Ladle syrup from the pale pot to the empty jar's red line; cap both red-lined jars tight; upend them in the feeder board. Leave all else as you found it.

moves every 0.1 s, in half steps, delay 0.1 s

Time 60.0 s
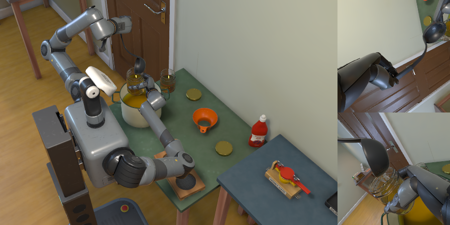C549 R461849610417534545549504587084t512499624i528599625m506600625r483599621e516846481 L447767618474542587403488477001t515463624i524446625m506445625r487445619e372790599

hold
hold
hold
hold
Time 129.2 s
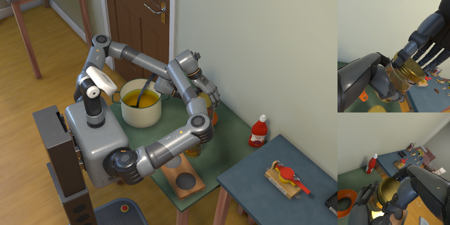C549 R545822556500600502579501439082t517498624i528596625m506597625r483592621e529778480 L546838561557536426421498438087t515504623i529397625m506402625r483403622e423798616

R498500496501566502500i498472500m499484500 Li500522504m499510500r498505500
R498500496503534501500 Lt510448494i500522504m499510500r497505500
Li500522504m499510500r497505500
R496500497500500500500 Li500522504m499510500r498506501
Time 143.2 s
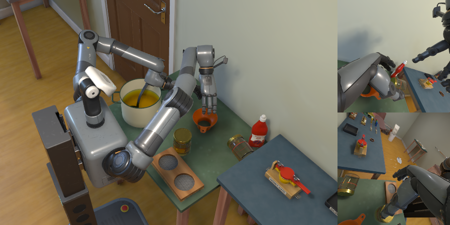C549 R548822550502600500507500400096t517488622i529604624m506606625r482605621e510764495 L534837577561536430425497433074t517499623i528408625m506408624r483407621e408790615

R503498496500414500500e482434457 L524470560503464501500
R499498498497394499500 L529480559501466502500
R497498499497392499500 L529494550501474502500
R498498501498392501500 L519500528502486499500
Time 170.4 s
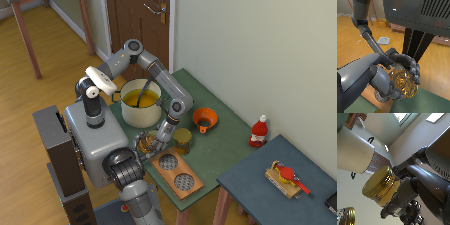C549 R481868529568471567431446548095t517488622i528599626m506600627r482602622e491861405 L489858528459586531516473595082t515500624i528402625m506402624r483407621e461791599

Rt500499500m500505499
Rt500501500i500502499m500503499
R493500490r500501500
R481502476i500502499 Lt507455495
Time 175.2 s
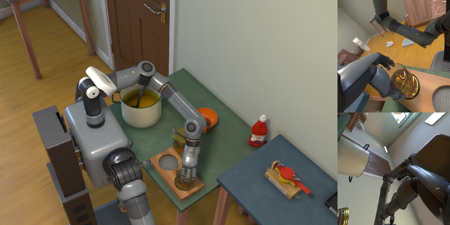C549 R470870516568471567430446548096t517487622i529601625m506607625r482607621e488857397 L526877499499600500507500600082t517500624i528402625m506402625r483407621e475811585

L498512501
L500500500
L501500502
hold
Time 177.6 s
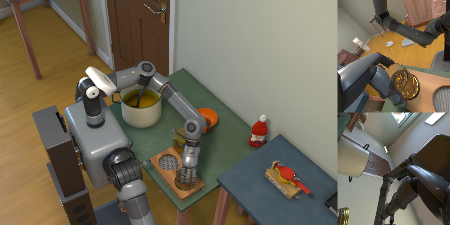C549 R470870516568471567430446548096t517487622i529601625m506607625r482607621e488857397 L526878499499600500507500600096t517513621i529394624m506393624r482393621e475812585

hold
hold
hold
hold
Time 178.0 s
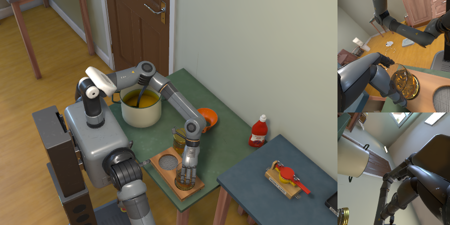C549 R470870516568471567430446548096t517487622i529601625m506607625r482607621e488857397 L526878499499600500507500600096t517513622i529394624m506393624r482393621e475812585

hold
hold
L498498501
R502498504502500508500 L498484501
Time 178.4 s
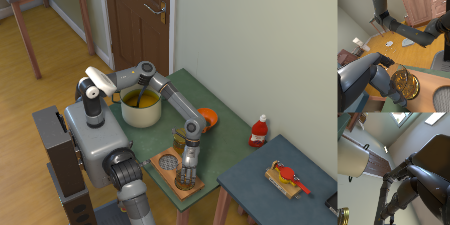C549 R470870516568471567430446548096t517487622i529601625m506607625r482607621e488857397 L526878499499600500507500600096t517513622i529395624m506393624r482393621e475811585

R506498508505500518500 L500464500
R511498512509500527500 L500444500
R512496514510500533500 L501432502
R513496516511502535500 L501436502
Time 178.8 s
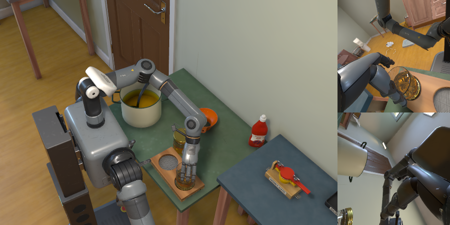C549 R472870517571477566437437546096t517487622i529601625m506607625r482607621e486859399 L526871499499600500507500600096t517513622i529395624m506393624r482393621e475808586

R515496517512502536500 L502446499
R519496515514502536500 L500468500503500501500
R519496515514502536500 L500486500
R520496517514504536500 L500498500
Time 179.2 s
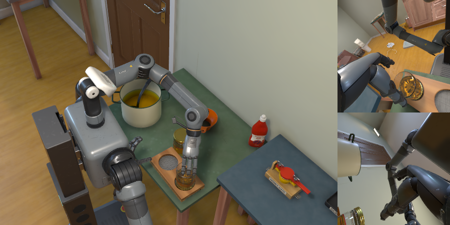C549 R475870520576491564457419539096t517487622i529601625m506607625r482607621e483862402 L526859499499600501507500600096t517513622i529395624m506393624r482393621e475802586

R522498516513504534500
R524498515513504534500
R524498515514504536500
R525498514516504535500
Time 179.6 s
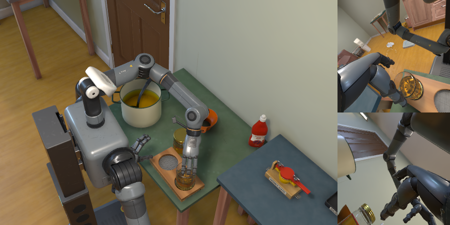C549 R480870524578504562481407531096t517487622i529601625m506607625r482607621e479866406 L526859499499600501507499600096t517513622i529395624m506393624r482393621e475801586

R525498514515506533500e473514514
R527498513515506533500e472512515
R527500513518506534500
R527500513518506534500
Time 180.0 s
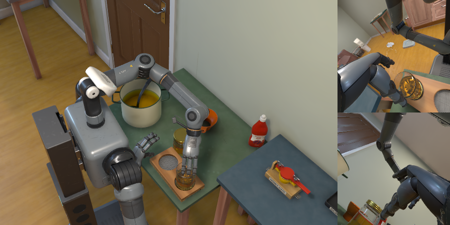C549 R486870527578518560507402520096t517487622i529601625m506607625r482607621e474869409 L526859499499600501507499600096t517513622i529395624m506393624r482393621e475801586

R527500513517506532500
R526502511517506532500
R528502510518506531500
R528502510518506531500
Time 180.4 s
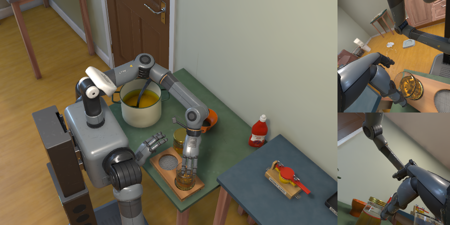C549 R492871529574528560531405506096t517487622i529601625m506607625r482607621e470871412 L526859499499600501507499600096t517513622i529395624m506393624r482393621e475801586

R528504510519506533500
R526504511519506533500
R528506510518506531500
R527506508520506530500
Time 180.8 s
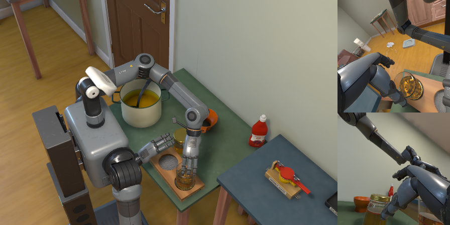C549 R498872532569537562553416491096t517487622i529601625m506607625r482607621e466873416 L526859499499600501507499600096t517513622i529395624m506393624r482393621e475801586

R524508508521506532500
R524508508521506532500
R524508508522506529500
R523510506522506529500
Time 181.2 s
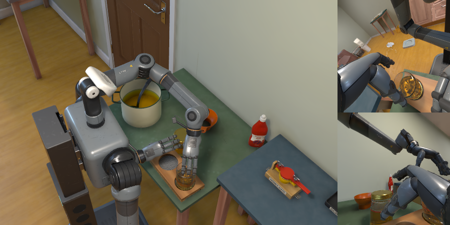C549 R503874534562543566571433477096t517487622i529601625m506607625r482607621e463874419 L526859499499600501507499600096t517513622i529395624m506393624r482393621e475801586

R522512504522504529500
R522512504522504529500
R521512505522504529500
R518514504524504528500
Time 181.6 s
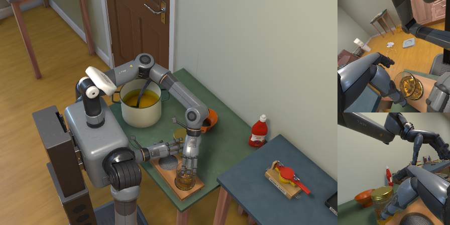C549 R508877535555544571582455465096t517487622i529601625m506607625r482607621e460875422 L526859499499600501507499600096t517513622i529395624m506393624r482393621e475801586

R517516502524502528500
R517520502524502528500
R515522503526502527500
R513520502524502524500
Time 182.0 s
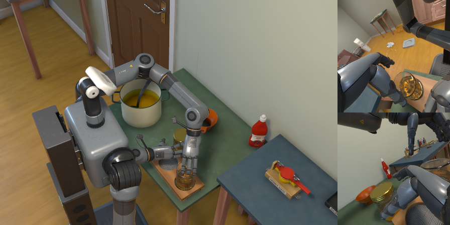C549 R512880536547541578588481457096t517487622i529601625m506607625r482607621e458875422 L526859499499600501507499600096t517513622i529395624m506393624r482393621e475801586

R510516502519500519500
R505510502511500512500
hold
hold
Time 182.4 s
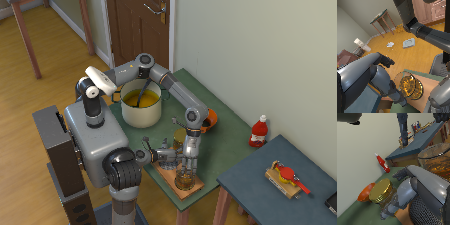C549 R513883537542536583589500455096t517487622i529601625m506607625r482607621e457875422 L526859499499600501507499600096t517513622i529395624m506393624r482393621e475801586

hold
hold
L500502500
R502498499 L500504500
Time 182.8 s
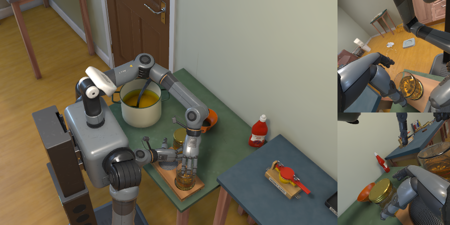C549 R513883537542536583589500455096t517487622i529601625m506607625r482607621e457875422 L526859499499600501507499600096t517513622i529395624m506393624r482393621e475801586

L500504500
hold
hold
L500500500
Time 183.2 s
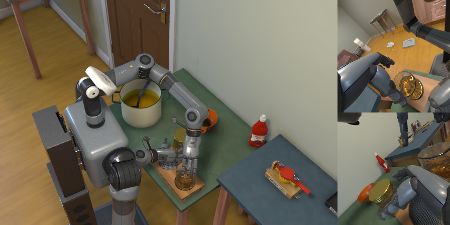C549 R514883537542536583589500455096t517487622i529601625m506607625r482607621e457875422 L526859499499600501507499600096t517513622i529395624m506393624r482393621e475802586

R501502502
R508512507
R514522513502500499500
R518532522
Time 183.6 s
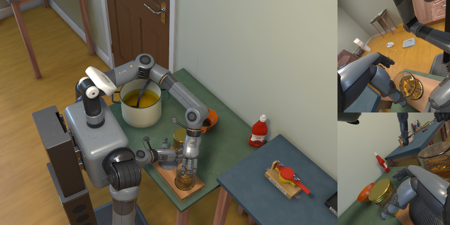C549 R514884538542536583589500455096t517487622i529601625m506607625r482607621e458875423 L526859499499600501507499600096t517513622i529395624m506393624r482393621e475802586

R522538529
R522536534
R518530534
R514522527
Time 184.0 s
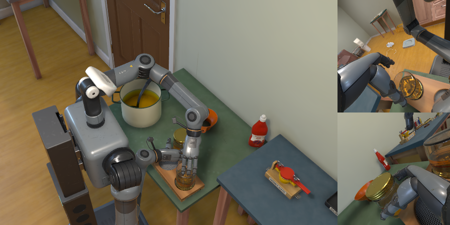C549 R519891544542535584589500455096t517487622i529601625m506607625r482607621e461877429 L526859499499600501507499600096t517513622i529395624m506393624r482393621e475802586

R510514520
Ri501505498
Ri501506498
R500500500i501507498
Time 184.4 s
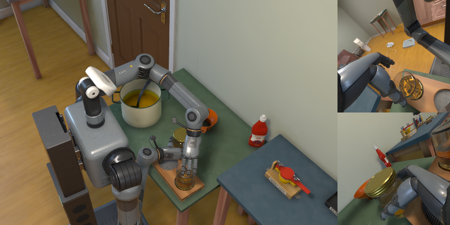C549 R521895548542535584589500455096t517486622i529602625m506607625r482607621e463878433 L526859499499600501507499600096t517513622i529395624m506393624r482393621e475802586

Rt500501500i500504498
Rt500503501i500496501m500497499r500497500
R498500501t500508502i499491502m500492500r501491500
Rt500511502i499490501m500489500r501489499
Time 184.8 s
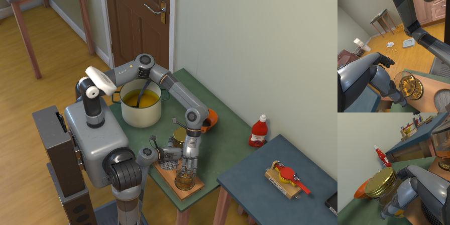C549 R521895548542535584589500455096t517488622i529603624m506606625r482606622e463878433 L526859499499600501507499600096t517513622i529395624m506393624r482393621e475802586

R496500502t500512503i500499500m500499500r500495499
Rt500528504i500491502m500497501
R498500501498500501500t501543501i499480503m500493501r500501500
Rt501546498i498471503m500488500r500499500
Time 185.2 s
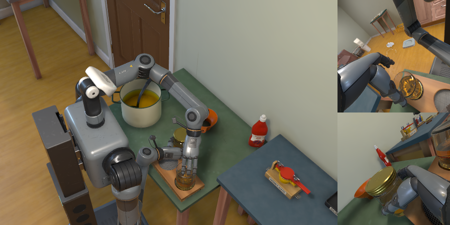C549 R521895548542535584589500455088t517496624i529601625m506600625r483598621e463878433 L526859499499600501507499600096t517513622i529395624m506393624r482393621e475802586

R499502503t502544497i498468503r501491501
Rm500488500r501490501
Ri498471502r500493501
Rt503545497i498473502r500496501
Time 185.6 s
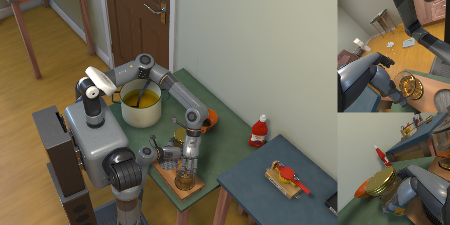C549 R520895549542536583589501455084t516497624i528599626m506598625r483596621e462878434 L526859499499600501507499600096t517513622i529395624m506393624r482393621e475802586

R500498500 L499498503500502500500
R500480500i498473502r500494501 L488488511503508505500
R500460500499500498500 L474474523506516512500
R497440499497500495500 L464464530510524515500
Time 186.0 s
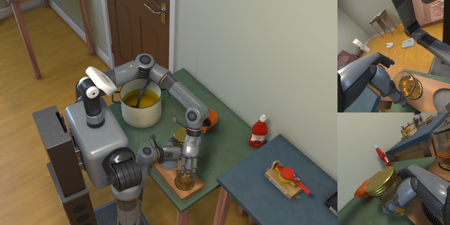C549 R520894549542537583589500455084t514497624i528598626m506598625r483597621e462878434 L525859500497600502510499600096t517513622i529395624m506393624r482393621e475801586

R494434497491502491500 L457458534512528519500
R489440497483502484500t507545497r500493501 L456456532515530519500
R488452495477502478500e506502511 L458456531517530520500
R488462495475502477500e509502509 L457458529517530520500
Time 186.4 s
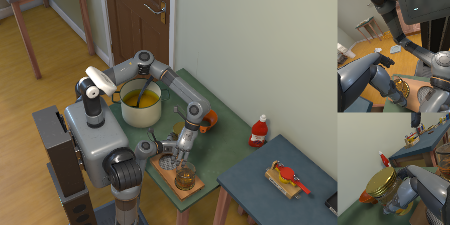C549 R519882548545540580589491455084t514497624i528598626m506598625r483597621e460878435 L516850507486598511529493595096t517513622i529395624m506393624r482393621e475796586

R487466496472504476500 L457458525518530518500
R484466495471504475500t507545497r500493500 L457460522520530517500
R484468495471502475500 L461464520520530517500
R486470494472502476500 L465472516521530514500
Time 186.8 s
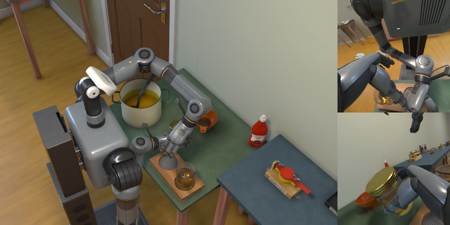C549 R517875547554547569584467457084t515497624i528598626m506598625r483596621e461878437 L506841513478593528551487585096t517513622i529395624m506393624r482393621e476790583

R486472494472504476500t507546497r499498500 L471478513521530514500
R483474493472502476500 L473486509519526510500
R483474493472502476500 L479492507515520508500
R483476493471502475500 L487496505509512504500
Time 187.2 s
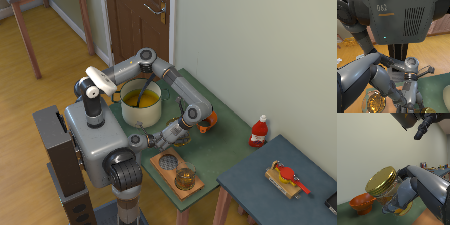C549 R514870545564551557575444466084t517497624i528598626m506597625r483596621e462879439 L500836516477586545569482570096t517513622i529395624m506393624r482393621e479785577

R481478494471502475500
R483480493472504476500t505546497r499499501
R483480493472504476500 L499500498
R480480492471502475500t504545497r499497501
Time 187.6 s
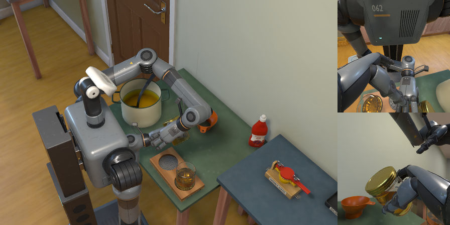C549 R511866543575549545563425478084t518497624i528598626m506597625r483596621e463879439 L498835517478584550573480565096t517513622i529395624m506393624r482393621e479785575

R480482492471502475500r500493500
R480484492472502476500r500494500
R480486492472504476500i498474502r499496500
R480488492472504476500i498474502m499491500r499501500
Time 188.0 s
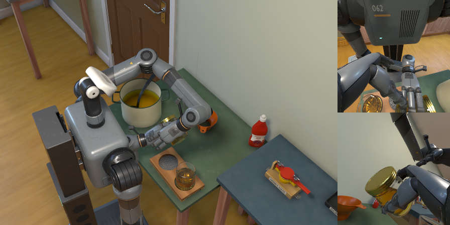C549 R508862541584543533547412495084t518496624i528597626m506597625r483595621e465879438 L498835517478584550573480566096t517513622i529395624m506393624r482393621e479785575

R481488490471502475500
R481490490471502475500i498474502r499499500
R481490490472504476500i498474502r499496501
R479492491472504476500
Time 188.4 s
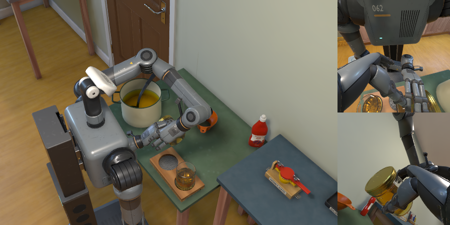C549 R504860539592533522530406514084t518496624i528597626m506597625r483596621e467878436 L498835517478584550573481566096t517513622i529395624m506393624r482393621e479785575

R478494489472502476500i498474502r499497500
R478496489472502476500t503546497i498474502r499496500
R480496488470504477500
R478496489472504476500i498474502r499500500
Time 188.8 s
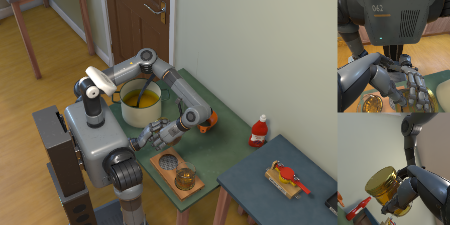C549 R500858536597520514514407534084t518496624i528597626m506596625r483595621e469878433 L498835517478584550573481566096t517513622i529395624m506393624r482393621e479785575

R478498489471502475500
R480500488471502475500
R479500486472504476500i498474502r499498500
R478502484472504476500
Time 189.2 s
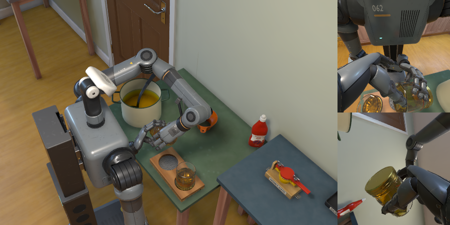C549 R496858534599505509499416554084t518496624i528597626m506597625r483595621e471877429 L498835517478584550573481566096t517513622i529395624m506393624r482393621e479785575

R479504486472502476500
R479504486472502476500t502545498i499474502r499500500
R479504486472504476500
R482504487475504479500
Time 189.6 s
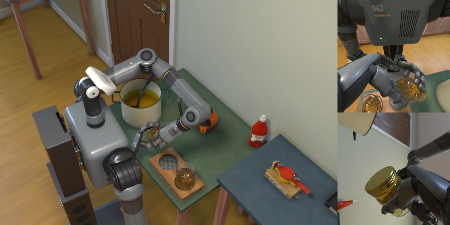C549 R491858531599489507487431571084t518496624i528597626m506597625r483595621e472875423 L498835517478584550573481566096t517513622i529395624m506393624r482393621e479785575

R486502490481502485500i499474502r499498501
R490500494489500492500
Rt502545498i499474502r499496501
Ri499474502r499494500
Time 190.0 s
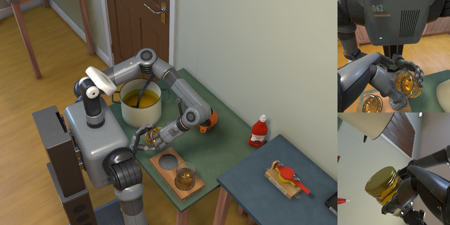C549 R488859529597479508481444581084t518496624i528597626m506597625r483595622e473874420 L498835517478584550573480566096t517513622i529395624m506393624r482393621e479785575

hold
Rt501545498i499474502r499497500 L498502501
Ri499474502r499501500 L494516505501500502500
Ri499474502r499501500 L489532513502498504500
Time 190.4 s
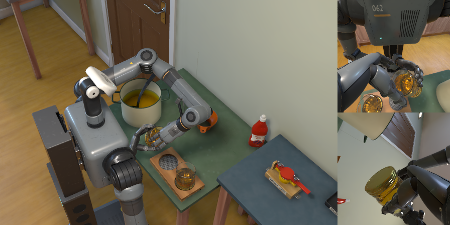C549 R488859528597478508481444581084t518496624i528597626m506596625r483594621e473874420 L498836517478584550573480566096t517513622i529395624m506393624r482393621e479785575

Ri499474502r499498500 L486542521502498504500
Ri499474502r499494501 L486544525
Ri499474502r499495501 L487538523
Ri499474502r499498500 L490528514
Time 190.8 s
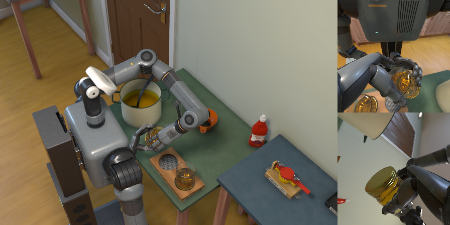C549 R488859529597479508481444581084t516496624i528597626m506597625r483595621e473874420 L495844521475583551573481566096t517513622i529395624m506393624r482393621e478788579

Rt503545498i499474502r499496500 L495514507
Ri499474502r499496500
Ri499474502r499498500
Ri499474502r499500500
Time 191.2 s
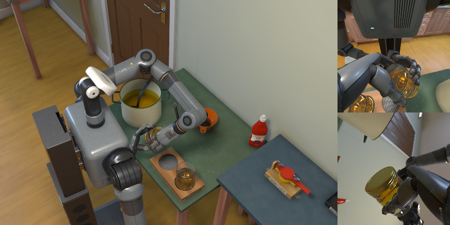C549 R488859528597478508481444581084t517496624i528597626m506597625r483595621e473874420 L494848523475583551573481566096t517513622i529395624m506393624r482393621e478790581

Ri499474502r499499500 Lt500498501i500503501m500503500r500503500
Ri499474502r499498501 Lt500492502i499508501m500509500r501509500
Rt503544498i499474502r499498501 L500500500501500502500t500489502i499512501m500512500r501511499
Ri499474502r499497501 Lt500493502i500499500m500500501r500505499
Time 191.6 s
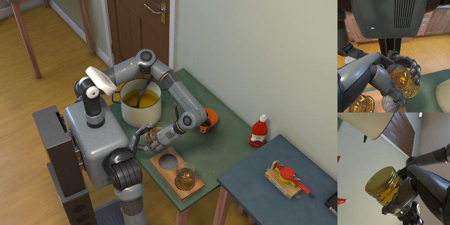C549 R488859529597479508481444581084t517496624i528597626m506597625r483596621e473874420 L494848523475583551573481566096t517511623i529398625m506397624r482397622e478790581

Ri499474502r499494500 L498502501t500482504i500505501m500500501
Ri499474502r499495500 Lt501466504i499515503m500506501r500499500
Ri499474502r499497500 Lt502455500i498528503m500512500
Ri499474502r498502500 Lt502460501i498525503m500510500
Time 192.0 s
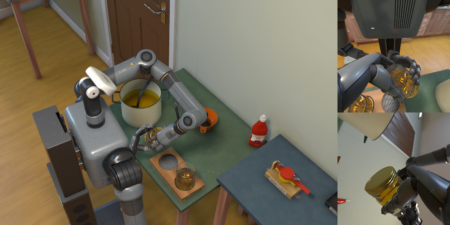C549 R488859529597479508481444581084t518496624i528597626m506596626r483594621e472874420 L494848523475582551573481566087t516504624i528400625m506401625r483402621e478790580

Rt500545498i499474502r498502500 Lt502459500i498526503m500511500r500501500
R500498500t500534500i499481502m500494500r499501500 Lt503458500i498526503
Rt500511501i500493501m500498500r500499500 Lt503457499i498527503
Rt500499500i500501500m500501500
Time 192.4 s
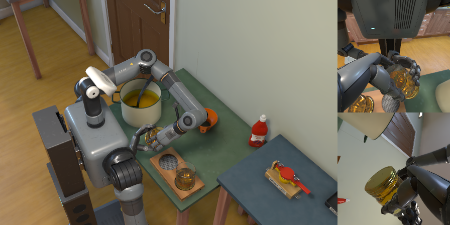C549 R488859529597479508481444581085t518496624i528597626m506596626r483596621e472874420 L494848523474582551573482566085t516503625i528401626m506402626r483403621e478790580

Rt500499500r500501500
Rt499500501i500502500m500503500r500502500
Rt499502501i500503499m500503500r500503500 Lt507456499i498526502
Rt499500500i500504499m500508500r499507500
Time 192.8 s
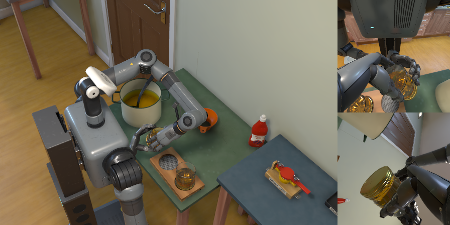C549 R488859528597478508481444580093t519488622i528599626m506597626r483596621e473874420 L494848524475582551573482566084t513503624i528402626m506402626r483403621e478790581

R500500500t498501500i500505498m500508499r499507500
Ri501506498r499507500
Rt498501500i501505498r500505500
hold
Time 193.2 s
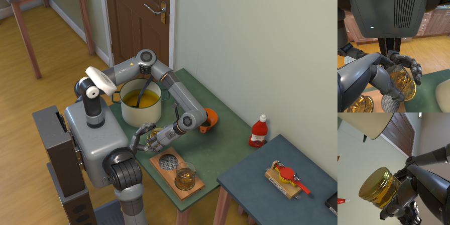C549 R488859528597478508481444580096t518486621i529601625m506606625r482604621e473874420 L494848524475582551573482566083t515502625i528403626m506402626r483403621e478790581

Rt499503501 Lt508457499m499511500
hold
hold
Rt500503501
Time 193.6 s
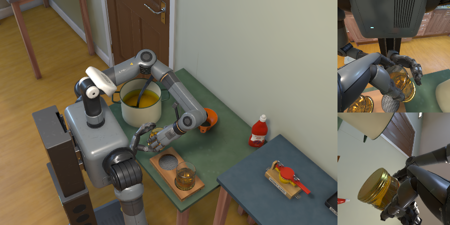C549 R488859528597478508481444580096t516486621i529602625m506607625r482607621e473874420 L494848524475582551573482566083t516502625i528403626m506402626r483403621e478790581

Rt500503501
hold
hold
hold
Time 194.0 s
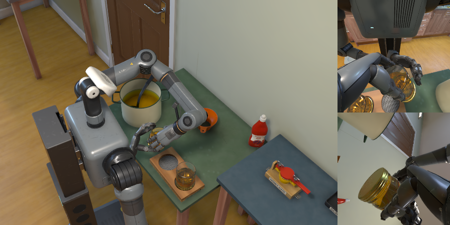C549 R488859528597478508481444581096t516487622i529602625m506607625r482607621e473874420 L494848524475582551573482566083t516502625i528403626m506402626r483403621e478790581

Rt501503501
hold
hold
hold
